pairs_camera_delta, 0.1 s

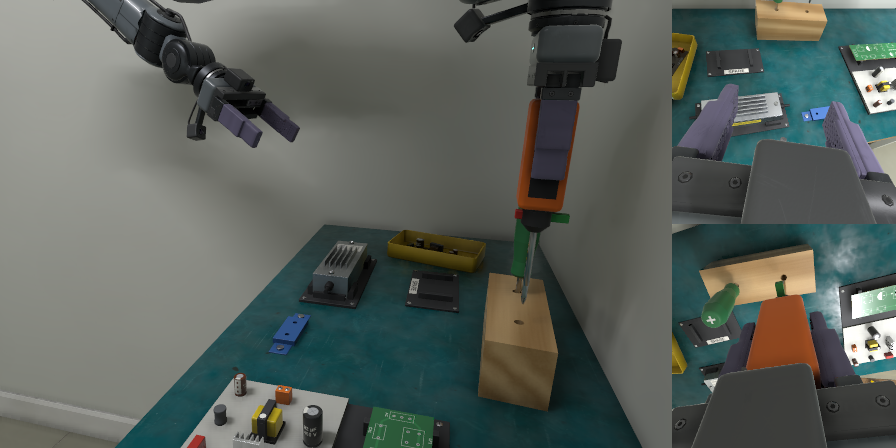R 211 -62 464, -1 96 30, -31 28 -91, 46. L -99 -141 716, 72 63 -30, -54 23 -81, 80. Base. Camera 326, 2 -95 -30

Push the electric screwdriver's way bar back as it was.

R: position x=+0 y=+6 z=+2 rotation rx=+0.0 ry=-0.1 rz=+0.0 grip=-10 | L: position x=+0 y=+0 z=+0 | base forward=+0 left=+0 turn_left=+0.0
